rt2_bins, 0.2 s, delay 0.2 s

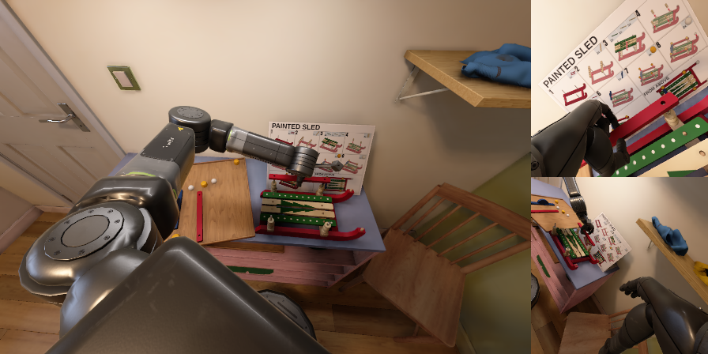R 472 -401 409, 0 0 -100, 57 82 0, 96, tips 15 -12 123, 21 106 124, 4 106 125, -13 107 122, -28 104 102. L 496 191 130, 0 -1 -100, -87 -49 0, 8, tips 17 -30 107, 18 -62 108, 6 -45 63, -10 -43 56, -22 -41 51. Base. Head 34 49. Camera 59 43 657, 54 37 -75, 57 -82 0

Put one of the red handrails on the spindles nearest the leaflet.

0 128 128 128 128 128 128 0 128 128 128 128 128 128 128 128 128 128 128 128 128 128 128 128 128 127 128 128 128 255 128 128 128 128 128 128 128 128 128 128 128 128 128 128 128 128 128 128 128 128
